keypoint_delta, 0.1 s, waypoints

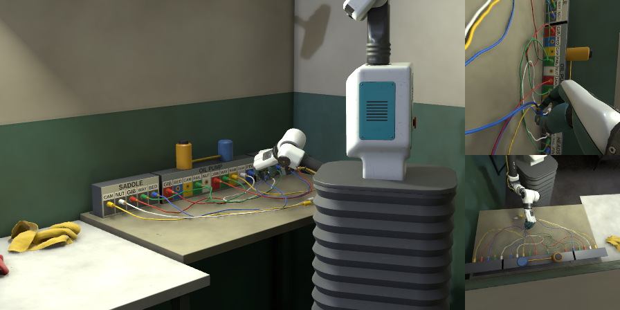R 114 538 2250, 11 73 67, -99 0 16, 1, tips 15 36 124, 15 60 126, 7 45 64, -10 43 57, -22 41 52. Base. Camera 1442, 0 20 98, 100 1 0

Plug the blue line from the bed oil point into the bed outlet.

R463498485470501505479501499t501511496i502489497m500500501r500501499l500500499 B500500500
